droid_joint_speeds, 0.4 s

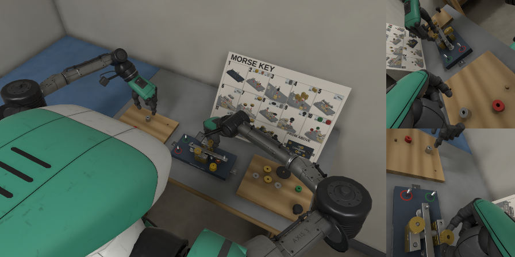R joints 96 37 -103 100 79 -43 16, 514 -21 73, 0 -3 -100, 63 78 -3, 10, tips 15 29 124, 16 64 125, 7 45 70, -10 42 62, -22 41 56. L joints 87 51 -90 67 125 -76 -83, 542 268 78, 0 0 -100, 3 100 0, 32, tips 15 -15 124, 15 -80 126, 6 -44 74, -10 -40 66, -21 -39 59. Torso joints 281. Base. Camera -45 -220 849, 58 28 -77, 44 -90 1

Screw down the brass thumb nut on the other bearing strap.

[0.00, 0.00, 0.00, 0.00, 0.00, 0.00, 0.00, 0.82, -0.015, -0.023, 0.004, 0.010, 0.022, 0.004, 0.000, 0.000, 0.000, 0.000, 0.000, 0.000, 0.000, 0.000, 0.000, 0.00, 0.00, 0.00, 0.00, 0.00, 0.00, 0.00, 0.66, 0.000, 0.000, 0.000, 0.000, 0.000, 0.000, 0.000, 0.000, 0.000, 0.000, 0.000, 0.000, 0.000, 0.000, 0.000, 0.000, 0.000, 0.000, 0.000]
